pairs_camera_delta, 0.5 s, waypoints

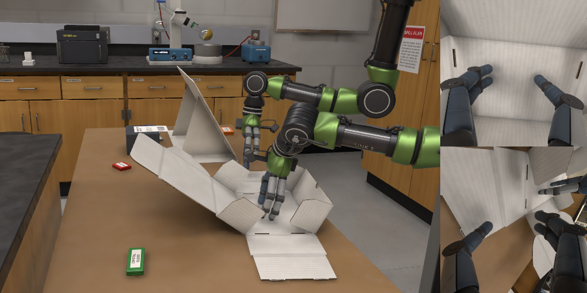R 83 38 1265, -8 87 -48, 11 -47 -88, 70, tips 0 -44 145, 12 43 147, -12 43 147. L 109 144 1058, -27 94 23, -8 -26 96, 70, tips 0 44 146, 12 -43 147, -12 -43 147. Base. Camera 464, 3 -96 -29

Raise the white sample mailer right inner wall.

R: position x=+18 y=-16 z=+49 rotation rx=+11.4 ry=+14.3 rz=-3.1 grip=+1 thumb thumb_x=+0 thumb_y=+0 thumb_z=+0 index index_x=+0 index_y=+0 index_z=+1 middle middle_x=+0 middle_y=+0 middle_z=+0 | L: position x=+0 y=+11 z=+2 rotation rx=+0.1 ry=+0.0 rz=+0.1 grip=+5 thumb thumb_x=+0 thumb_y=+5 thumb_z=+0 index index_x=+0 index_y=+0 index_z=+0 middle middle_x=+0 middle_y=+0 middle_z=+2 | base forward=+0 left=+0 turn_left=+0.0
